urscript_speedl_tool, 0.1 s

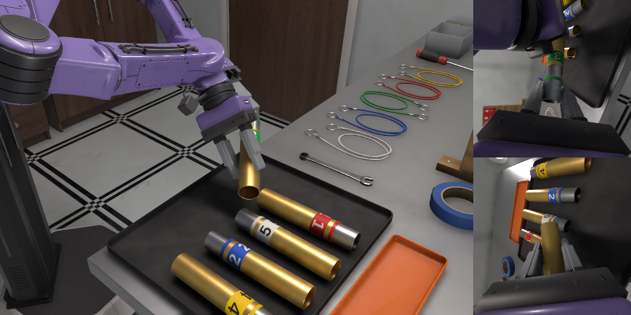R 17 456 641, 38 73 -57, -82 55 15, 38. L 20 427 791, 60 37 -71, -32 92 22, 35. Camera 553, 0 56 83, 100 0 0

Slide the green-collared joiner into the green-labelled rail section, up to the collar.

speedl(in_tool([0.000, 0.000, 0.000, 0.00, 0.00, 0.00]), a=5) # right
rq_move(181) # right
speedl(in_tool([0.019, 0.002, 0.017, 0.00, 0.00, 0.00]), a=5) # left
rq_move(188) # left
